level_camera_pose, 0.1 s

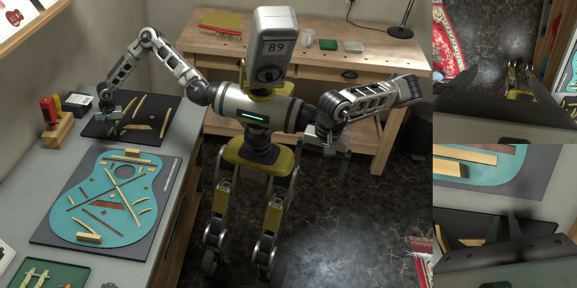R -428 1108 1414, -1 100 0, -98 -1 -20, 17. L 300 756 822, 0 100 0, -92 0 39, 110. Base. Camera 1181, 2 64 77, 100 -3 0
R393777604499600500402499480017 L575689455500600500408500539110 B500500500

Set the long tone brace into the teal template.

R396777617500600500401500486017
